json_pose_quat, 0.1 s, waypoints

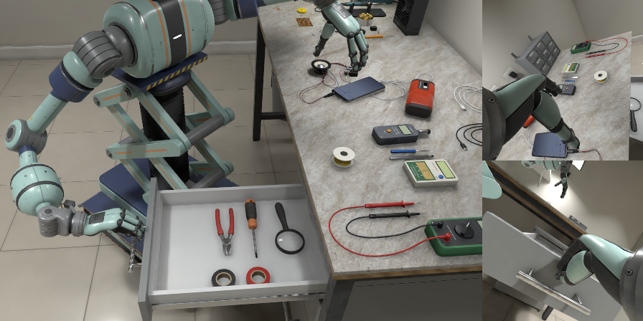R 330 -389 68, 46 47 -75, 54 52 66, 4, tips 15 37 124, 21 56 125, 4 56 124, -12 57 121. L 565 136 458, 0 0 -100, -100 0 0, 96, tips 15 12 123, 21 -106 124, 4 -106 125, -13 -107 122. Camera 1011 -787 975, -48 58 -66, 76 64 2
{"right": {"position": [0.330, -0.389, 0.068], "rotation": [0.131, 0.364, 0.862, 0.327], "gripper": 0.004, "thumb": [0.015, 0.037, 0.124], "index": [0.021, 0.056, 0.125], "middle": [0.004, 0.056, 0.124], "ring": [-0.012, 0.057, 0.121]}, "left": {"position": [0.565, 0.136, 0.458], "rotation": [0.000, -0.708, 0.706, 0.001], "gripper": 0.096, "thumb": [0.015, 0.012, 0.123], "index": [0.021, -0.106, 0.124], "middle": [0.004, -0.106, 0.125], "ring": [-0.013, -0.107, 0.122]}}

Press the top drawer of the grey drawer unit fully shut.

{"right": {"position": [0.340, -0.381, 0.068], "rotation": [0.131, 0.363, 0.863, 0.327], "thumb": [0.015, 0.036, 0.124], "middle": [0.005, 0.056, 0.125]}}
